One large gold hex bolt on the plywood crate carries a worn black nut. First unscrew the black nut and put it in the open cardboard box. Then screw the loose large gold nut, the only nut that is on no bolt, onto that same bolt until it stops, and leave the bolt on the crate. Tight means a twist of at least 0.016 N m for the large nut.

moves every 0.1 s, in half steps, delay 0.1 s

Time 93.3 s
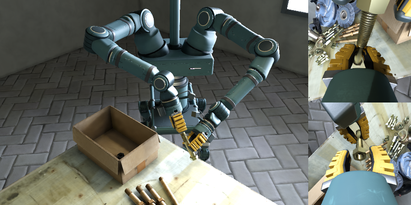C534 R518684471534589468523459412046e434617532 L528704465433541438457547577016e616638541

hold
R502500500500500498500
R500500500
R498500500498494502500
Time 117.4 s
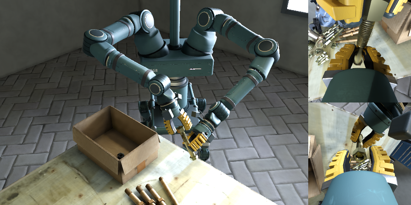C534 R519686470540587470589455490045e433619532 L528704465433541438457547577016e616638540

R500500502456406533500
R500500500454404533500e500498500
R500498500454404531500
R498500500454402533500
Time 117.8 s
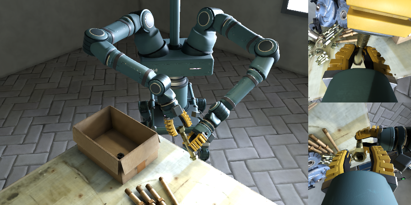C534 R519685471540587470576487564045e433619532 L528704465433541438457547577016e616638540

R500500500454404533500e500500500
R500500500454404533500
R500500502456404533500
R500500502456404533500e500502500
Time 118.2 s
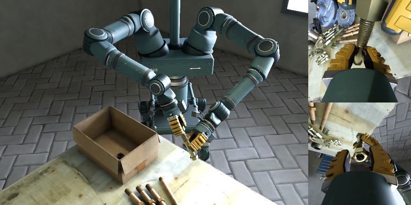C534 R519686470541586470512527595045e433618532 L528704465433541438457547577016e616638541

R500500500454402533500
R498500500454404531500
R500498500454404531500
R500500500456404533500e500500500
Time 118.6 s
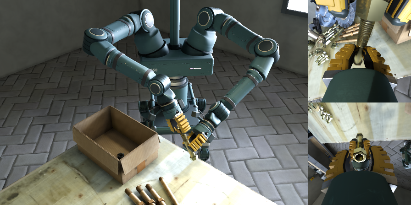C534 R519686471541586470441550564045e433618532 L528704465433541438457547577016e616638540

R500500500466428525500
R500500500483466513500
R500500500495490503500
hold
